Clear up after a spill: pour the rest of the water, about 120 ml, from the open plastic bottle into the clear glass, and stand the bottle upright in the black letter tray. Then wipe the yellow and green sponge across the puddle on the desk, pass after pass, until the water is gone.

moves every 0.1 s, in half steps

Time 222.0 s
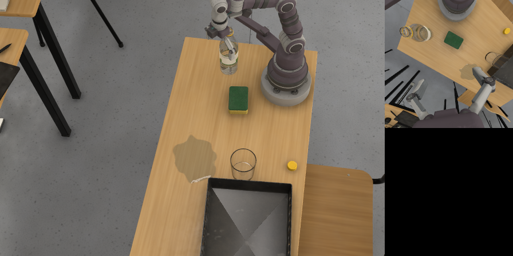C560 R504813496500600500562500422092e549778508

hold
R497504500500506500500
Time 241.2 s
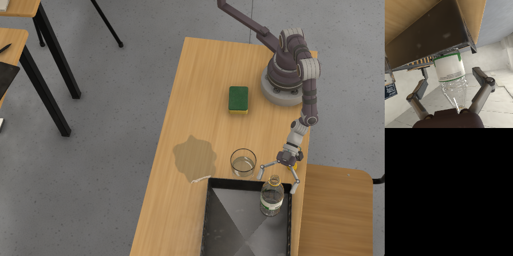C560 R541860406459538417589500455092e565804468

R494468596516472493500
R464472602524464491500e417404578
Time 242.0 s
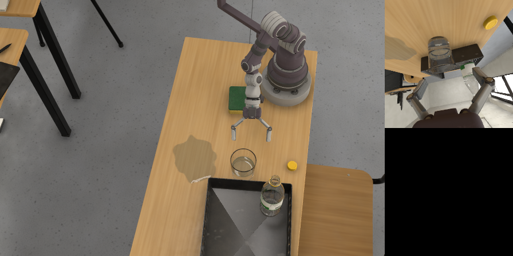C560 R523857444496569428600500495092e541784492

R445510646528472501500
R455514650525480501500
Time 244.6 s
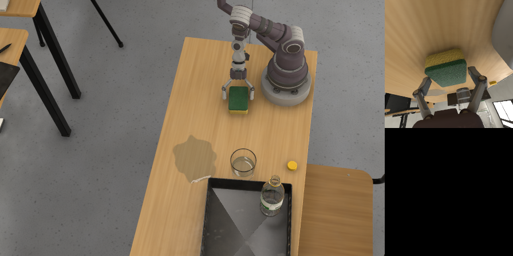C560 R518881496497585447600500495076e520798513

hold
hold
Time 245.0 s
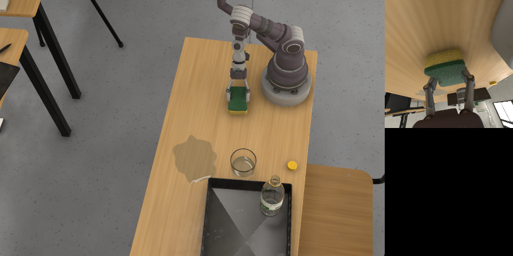C560 R518881496497585447600500495047e520797512

hold
R500502500
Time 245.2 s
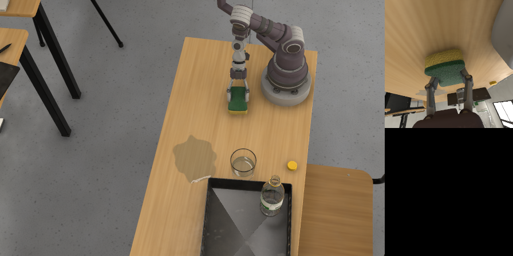C560 R518881496497585447600500494046e520797512

hold
hold
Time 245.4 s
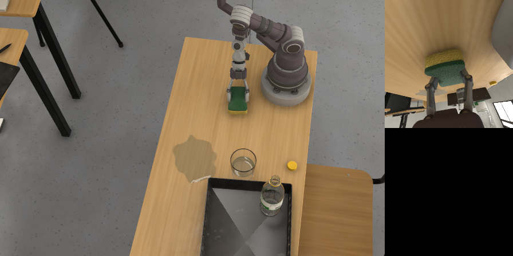C560 R518881496497585447600500495046e520797512

R500484500
R494464497
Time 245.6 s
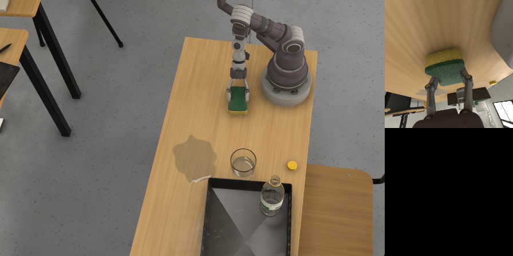C560 R518879496497585447600500494045e520797512

R469448482499504499500
R437442463499508499500
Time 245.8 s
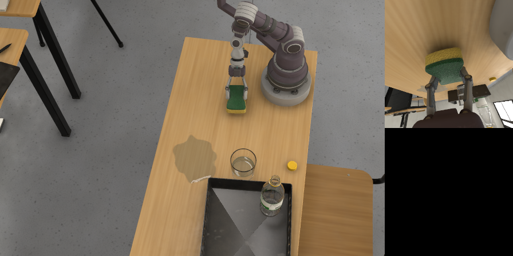C560 R515875495497585447600500493045e523793511

R404452442500514500500
R383466426500520500500
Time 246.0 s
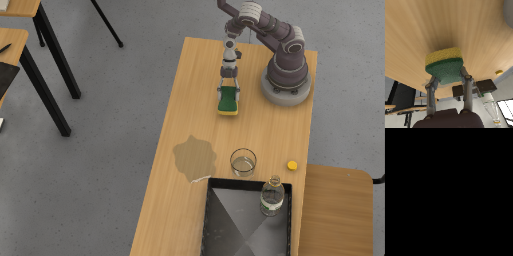C560 R509872492496585448600500491045e526790509

R370480414499524501500
R364492408499528501500
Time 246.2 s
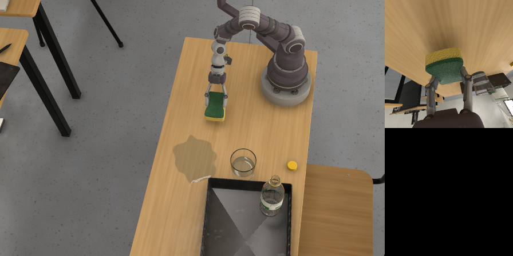C560 R496870483491585449599500483045e525791505

R363504407499528501500
R367518411499528501500
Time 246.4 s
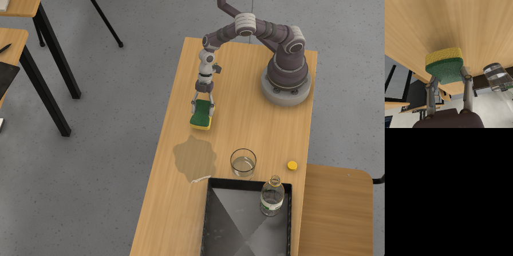C560 R485870476488585450597500476045e522795503

R389538426499524501500
R417554444499518501500
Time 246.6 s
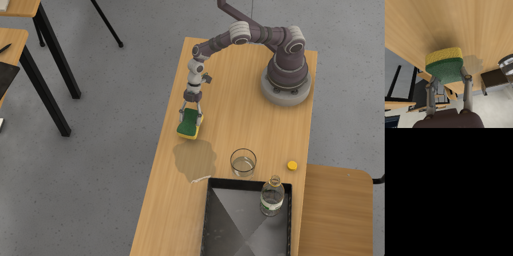C560 R477872471485585450596500471045e518802501

R450560467
R475556485499506501500
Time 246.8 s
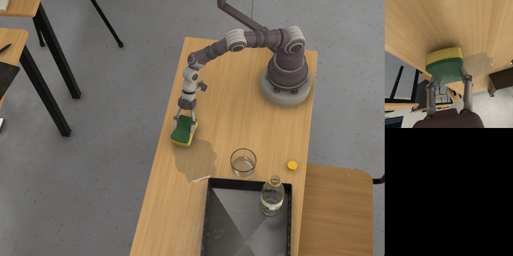C560 R472878467483585451594500467045e515809500

R492538497
hold
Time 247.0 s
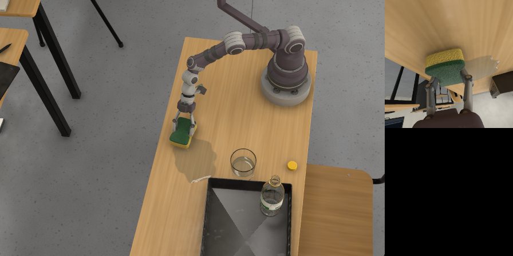C560 R471881467482585450594500466046e514812500

hold
hold
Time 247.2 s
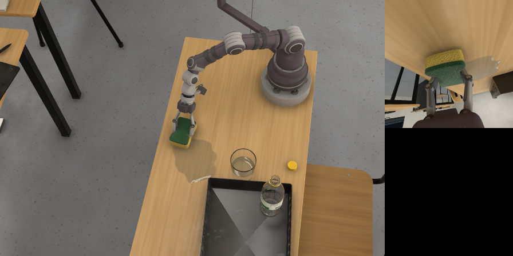C560 R471881467482585450594500466046e514812500

hold
R516506493
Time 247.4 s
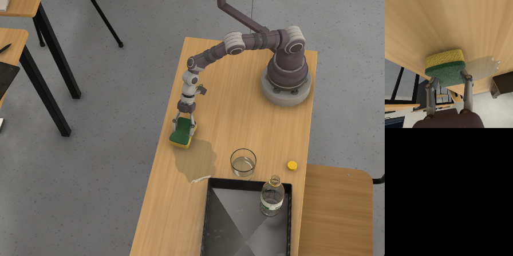C560 R471881467482585450594500466046e514812500

R534506484
R555506470
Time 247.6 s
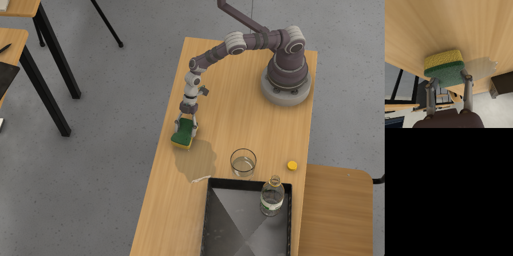C560 R474881465482585450594500466046e515811499

R569504460
R575504448
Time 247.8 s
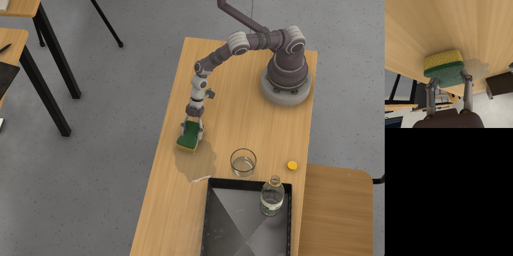C560 R479881462481585450594500465046e517808496

R575504440
R570504431
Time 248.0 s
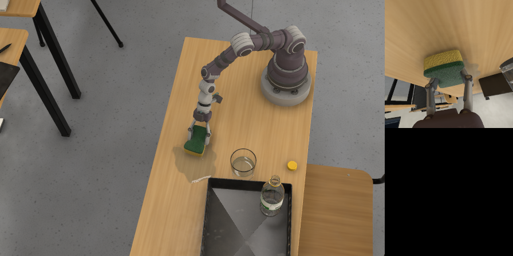C560 R485881457481585450594500465046e520805492

R562504425
R553504420
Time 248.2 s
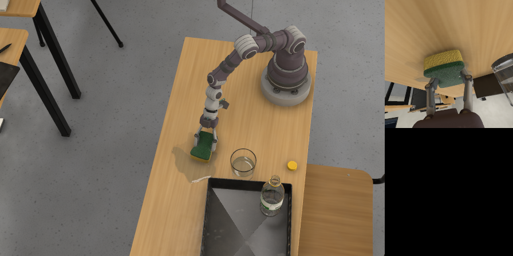C560 R490881451481585450594500465046e522803489

R542504416
R519504419499504499500
